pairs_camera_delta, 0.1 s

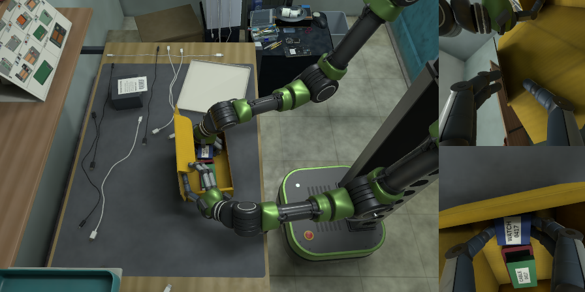R -54 20 1232, 1 51 86, 100 -1 0, 52, tips 0 -33 145, 12 36 146, -12 36 146. L -88 79 1006, -55 -73 41, -56 68 47, 35, tips 0 27 146, 12 -25 147, -12 -24 147. Base. Camera 1890, -1 -51 -86

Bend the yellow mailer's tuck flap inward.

R: position x=+1 y=+4 z=+9 rotation rx=+0.1 ry=+0.2 rz=+0.0 grip=-15 thumb thumb_x=+0 thumb_y=+8 thumb_z=-1 index index_x=+0 index_y=-8 index_z=+0 middle middle_x=+0 middle_y=-7 middle_z=+0 | L: position x=+1 y=-4 z=-5 rotation rx=+1.4 ry=+1.8 rz=-1.1 grip=+1 thumb thumb_x=+0 thumb_y=+5 thumb_z=+1 index index_x=+0 index_y=+7 index_z=-2 middle middle_x=+0 middle_y=-1 middle_z=+0 | base forward=+0 left=+0 turn_left=+0.0
